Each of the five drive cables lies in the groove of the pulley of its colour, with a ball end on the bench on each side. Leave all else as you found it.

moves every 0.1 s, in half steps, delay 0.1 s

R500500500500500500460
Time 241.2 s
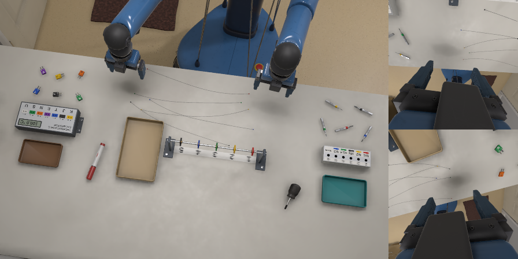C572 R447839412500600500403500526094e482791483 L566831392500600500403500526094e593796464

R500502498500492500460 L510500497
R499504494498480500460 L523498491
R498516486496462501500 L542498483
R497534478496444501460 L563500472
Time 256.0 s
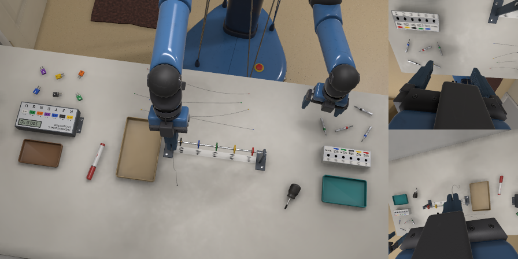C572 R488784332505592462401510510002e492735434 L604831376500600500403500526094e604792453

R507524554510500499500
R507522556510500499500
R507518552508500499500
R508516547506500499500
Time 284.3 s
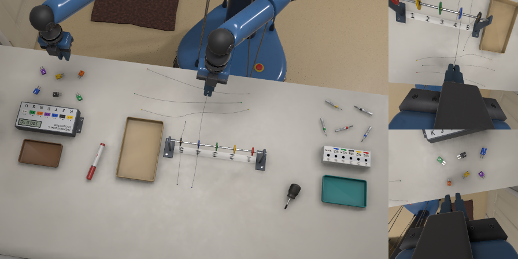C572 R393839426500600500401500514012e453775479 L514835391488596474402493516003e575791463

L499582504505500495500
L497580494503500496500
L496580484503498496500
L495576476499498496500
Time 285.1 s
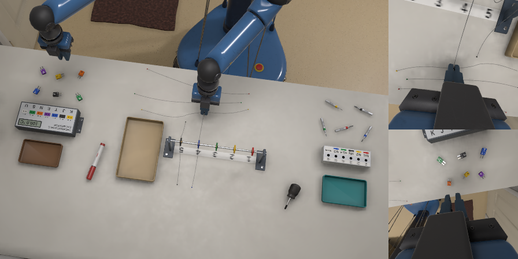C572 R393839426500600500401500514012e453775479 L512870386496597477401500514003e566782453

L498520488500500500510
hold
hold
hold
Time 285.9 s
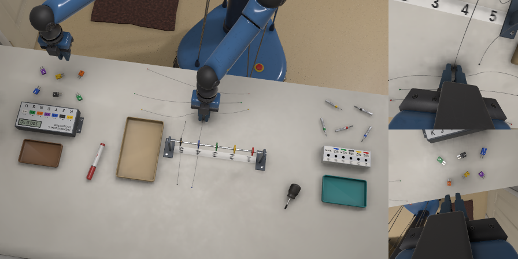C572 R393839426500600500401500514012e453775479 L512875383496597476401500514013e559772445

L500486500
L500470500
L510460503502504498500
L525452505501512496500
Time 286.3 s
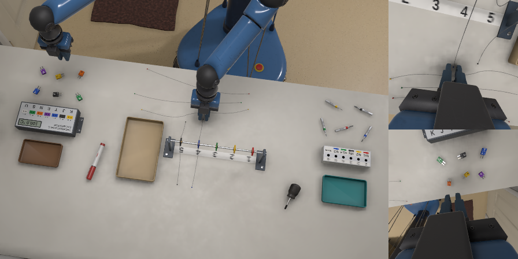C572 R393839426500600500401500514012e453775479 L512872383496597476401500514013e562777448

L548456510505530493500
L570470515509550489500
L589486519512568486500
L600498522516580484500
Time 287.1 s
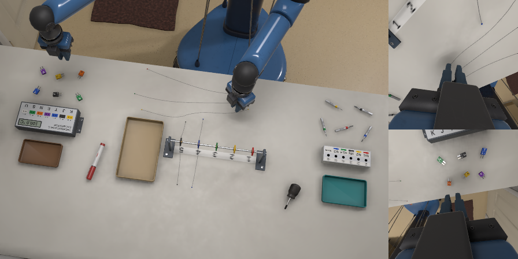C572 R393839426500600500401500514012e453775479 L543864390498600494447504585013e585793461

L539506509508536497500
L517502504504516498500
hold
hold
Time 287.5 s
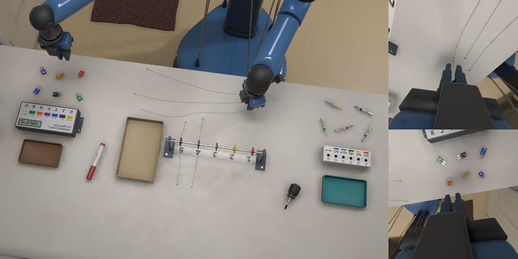C572 R393839426500600500401500514012e453775479 L553865392500600500474500597013e589794463

L500514500
L500530500
L502536500
L500536500
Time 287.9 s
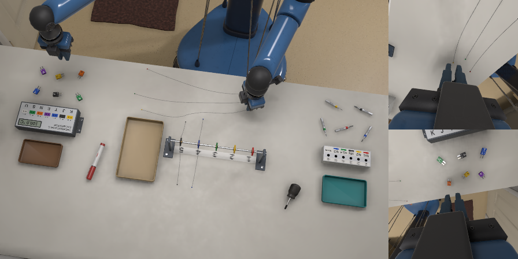C572 R393839426500600500401500514012e453775479 L553869392500600500474500597013e588794462

L500530500
L500522502
L500512502
L500506500
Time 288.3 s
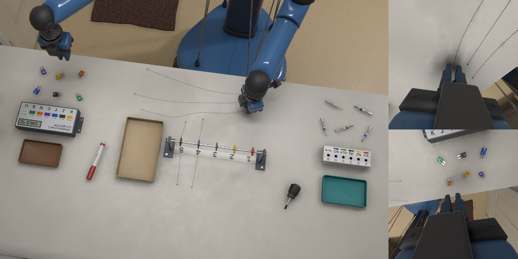C572 R393839426500600500401500514012e453775479 L553876392500600500474500597013e588793460

hold
hold
L500498500500500500497
hold
hold
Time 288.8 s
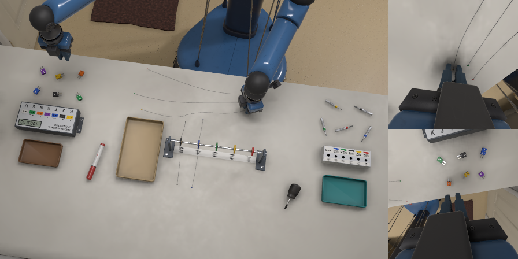C572 R393839426500600500401500514012e453775479 L553876392500600500474500597013e587793460

L500500500500500500497
hold
L500498500500500500497
hold
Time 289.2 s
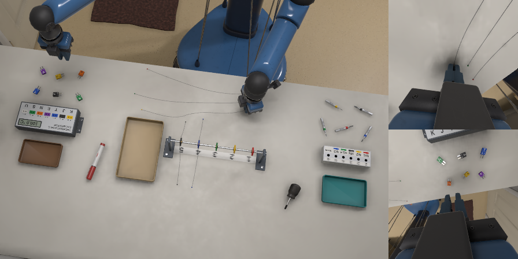C572 R393839426500600500401500514012e453775479 L553876392500600500474500597003e587793460

hold
hold
hold
L500490500498500500507
L496476501494500503500
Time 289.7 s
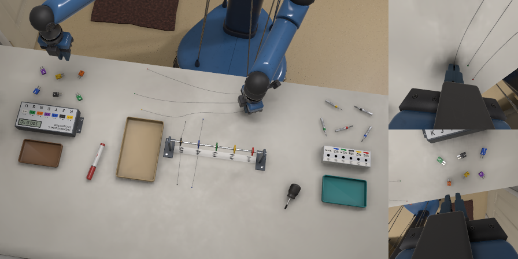C572 R393839426500600500401500514012e453775479 L553876392500600500474500597002e587793460

L486458502492498501500
L472438504492498501500
L454418504490494501500
L438406504490490501500
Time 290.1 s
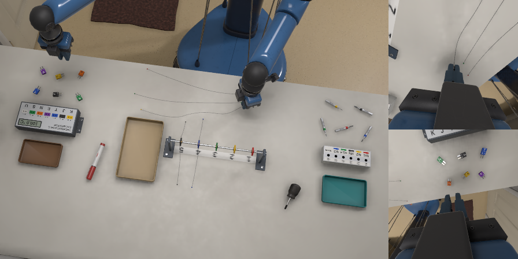C572 R393839426500600500401500514012e453775479 L548865393499600494472506596003e588795464

L420400502490488503500
L408398504488486504500
L402398504486484504500
L400398505487482506500
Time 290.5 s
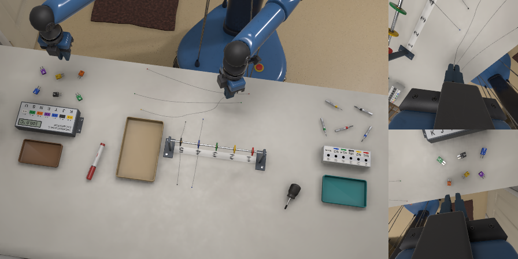C572 R393839426500600500401500514012e453775479 L530842393498599484463514592003e582794465

L398396507487480508500
L398398507487480508500
L398398507487478508500
L398398507487476510500
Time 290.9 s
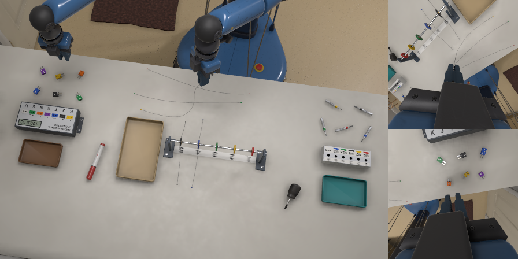C572 R393839426500600500401500514012e453775479 L507819395496596473448521583003e569787461

L398398507485476512500
L400398507485476512500
L402396506488476514500
L408396504490476515500
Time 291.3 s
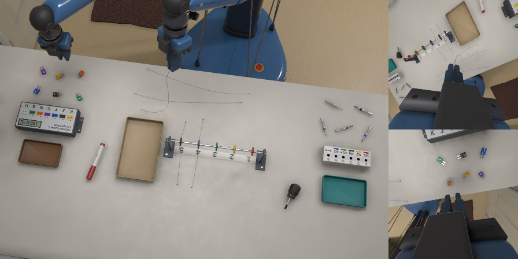C572 R393839426500600500401500514012e453775479 L484797396494593462431524569003e552775458

L429398495490476515500
L454398484488476516500
L482396472490476517500
L507398463492478517500
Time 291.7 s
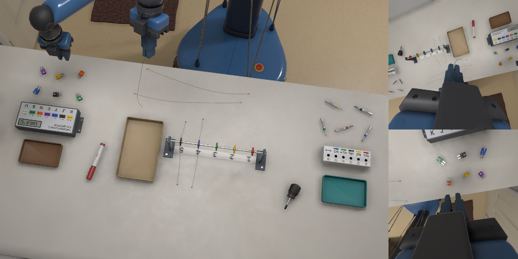C572 R393839426500600500401500514012e453775479 L470774394492588454417520552003e538760456

L530408452492480517500
L546420448492480517500
L549440445494480517500
L549460445498482514500
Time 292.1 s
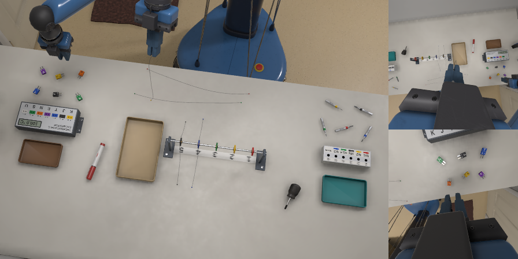C572 R393839426500600500401500514012e453775479 L477754384488584447408510537003e537754450

L547480446500484512500
L549492445500486512500
L549500445502488512500
L549500445503488510500
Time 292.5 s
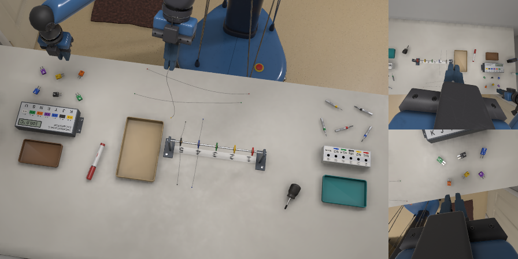C572 R393839426500600500401500514012e453775479 L488750371486583445403501526003e542753443

L551498445505490509500
L553498445505494507500
L553500445507496505500
L551500445506498503500
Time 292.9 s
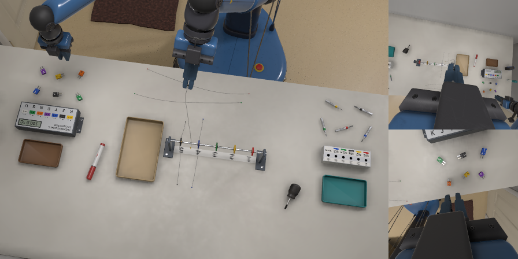C572 R393839426500600500401500514012e453775479 L500750359484584448402494520003e549753435

L551500445506500501500
L553498445506500501500
L555498445508500501500
L555498445508500501500
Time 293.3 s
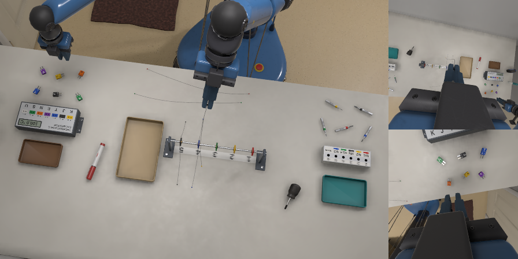C572 R393839426500600500401500514012e453775479 L511750346483586453402491519003e556749427

L553498445508500499500
L553498445506500499500
L551500445506500499500
L550500449506500499500
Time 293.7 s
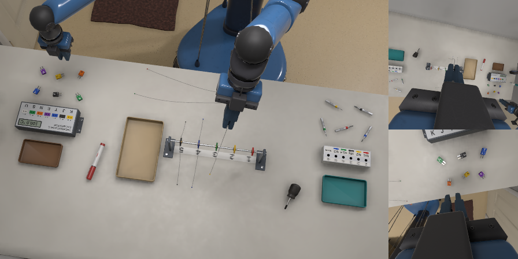C572 R393839426500600500401500514012e453775479 L523750333484589458402491518003e564742419

L543498456506500499500
L534498465504500499500
L523498477504500499500
L515498488
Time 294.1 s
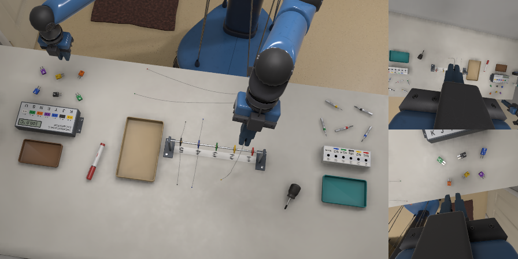C572 R393839426500600500401500514012e453775479 L532751324484591462402490518003e569733413

L505498495
hold
hold
hold
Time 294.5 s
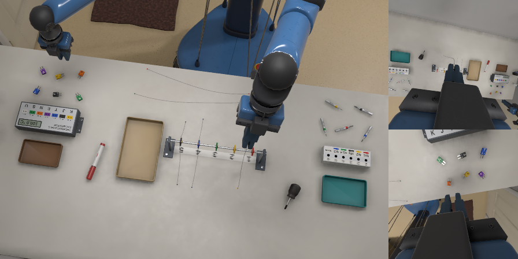C572 R393839426500600500401500514012e453775479 L533750323484591463402490518003e570731412

hold
hold
hold
hold
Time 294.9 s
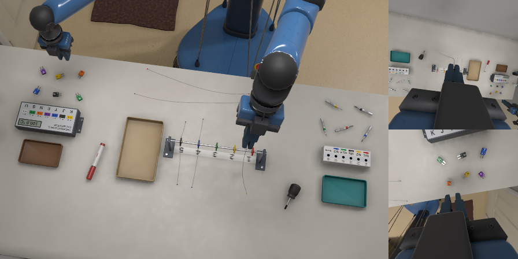C572 R393839426500600500401500514012e453775479 L533750323484591463402490518003e570731412

hold
hold
hold
hold
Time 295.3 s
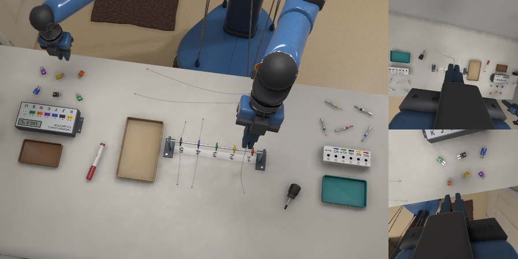C572 R393839426500600500401500514012e453775479 L533750323484591463402490518003e570731412

hold
hold
hold
hold
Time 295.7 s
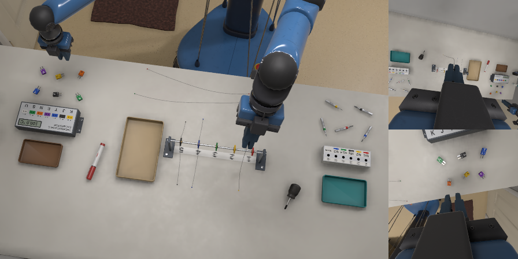C572 R393839426500600500401500514012e453775479 L533750323484591463402490518003e570731412

hold
hold
hold
hold
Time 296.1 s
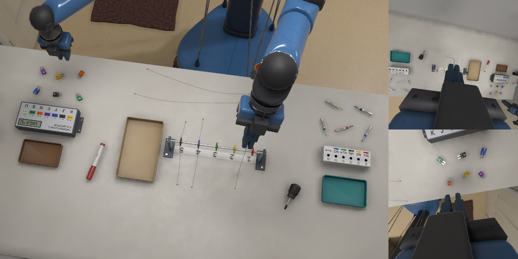C572 R393839426500600500401500514012e453775479 L533750323484591463402490518003e570731412

hold
hold
hold
hold
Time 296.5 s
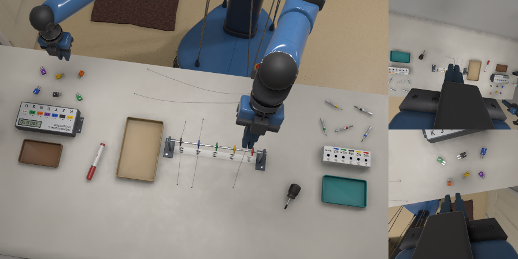C572 R393839426500600500401500514012e453775479 L533750323484591463402490518003e570731412

hold
hold
hold
hold
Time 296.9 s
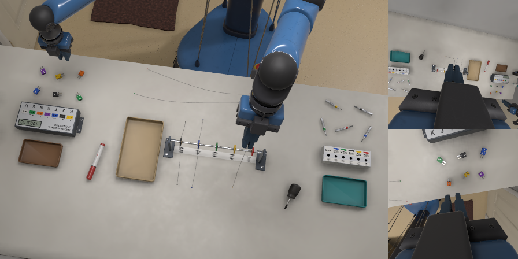C572 R393839426500600500401500514012e453775479 L533750323484591463402490518003e570731412

hold
hold
hold
hold
L500520500
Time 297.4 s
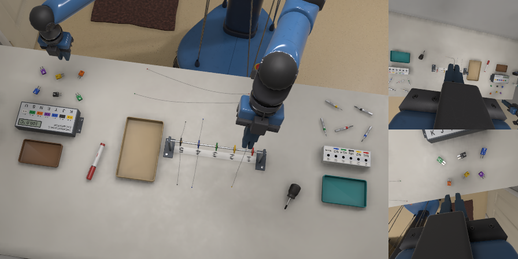C572 R393839426500600500401500514012e453775479 L533750323484591463402490518003e570731412

L500544500502500500500
L500564500
L502572500
L502582502502500500500
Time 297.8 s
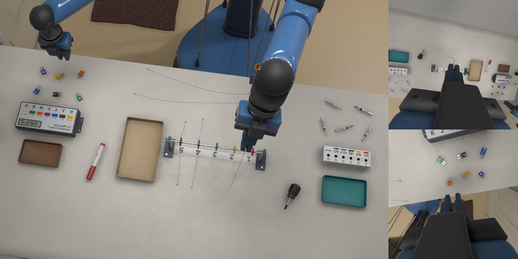C572 R393839426500600500401500514012e453775479 L533759323484592464402490518003e571735413

L500582502504500499500
L501570504504500499500
L501556508504500499500
L502542514504500499500
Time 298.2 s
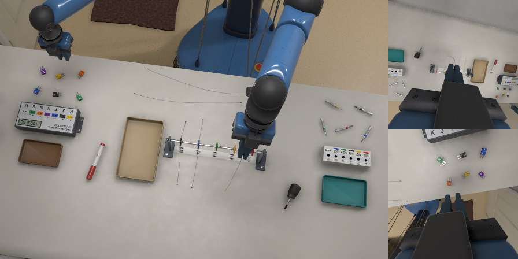C572 R393839426500600500401500514012e453775479 L533777323485593466402490517003e572742415

L503532520504500499500
L504528528506500499500
L507528535506500499500
L508524545506500499500
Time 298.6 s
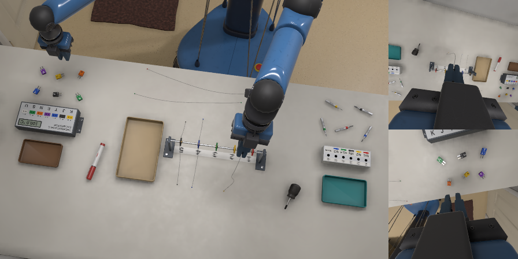C572 R393839426500600500401500514012e453775479 L534785327485594469402490517003e573748417

L507524554506500499500
L507522554506500499500
L507518552
L506514548504500499500
